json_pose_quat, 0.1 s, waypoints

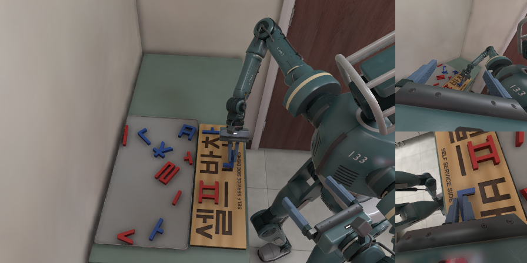R 269 -289 859, 28 52 -81, 88 -48 -1, 11. L 347 124 1291, 5 -100 -7, -100 -5 0, 110. Base. Camera 744 367 1946, -29 -58 -76, -91 42 2
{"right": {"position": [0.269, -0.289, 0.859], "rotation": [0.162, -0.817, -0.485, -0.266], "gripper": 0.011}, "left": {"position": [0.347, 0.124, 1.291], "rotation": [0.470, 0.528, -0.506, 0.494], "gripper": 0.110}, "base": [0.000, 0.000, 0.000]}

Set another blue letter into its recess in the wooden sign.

{"right": {"position": [0.269, -0.288, 0.857], "rotation": [0.160, -0.821, -0.479, -0.267], "gripper": 0.000}, "left": {"position": [0.347, 0.124, 1.290]}, "base": [-0.001, 0.000, 0.000]}
